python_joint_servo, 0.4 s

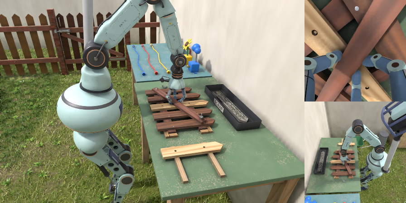R joints -1 32 123 2 18 -25, 388 6 49, 0 1 -100, 91 41 1, 34, tips 0 -34 147, 16 13 144, -17 12 144. Torso joints 287. Base. Camera 64 -1003 673, 16 84 -51, 98 -18 0
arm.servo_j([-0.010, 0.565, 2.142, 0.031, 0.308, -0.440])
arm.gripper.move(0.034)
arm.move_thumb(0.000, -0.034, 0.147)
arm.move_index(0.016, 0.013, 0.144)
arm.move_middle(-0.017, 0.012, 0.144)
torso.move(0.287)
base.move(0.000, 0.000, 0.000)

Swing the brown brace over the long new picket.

arm.servo_j([-0.007, 0.538, 2.150, 0.037, 0.326, -0.450])
arm.gripper.move(0.044)
arm.move_thumb(0.000, -0.040, 0.147)
arm.move_index(0.024, 0.017, 0.144)
arm.move_middle(-0.024, 0.016, 0.144)
